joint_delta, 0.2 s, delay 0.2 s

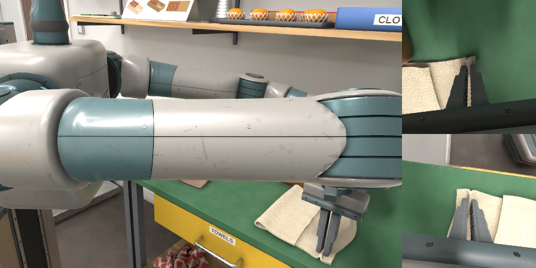R joints 96 11 -116 84 99 -66 21, 641 -17 16, 1 0 -100, -75 66 -1, 7. L joints 82 14 -90 51 85 -83 -94, 781 132 16, 1 -1 -100, 75 -66 1, 6. Torso joints 642. Base. Camera 324 -604 529, 2 93 -36, 100 -1 3

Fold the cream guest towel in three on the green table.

R499499500498500500499497 L499501500500500500500497 B500500500
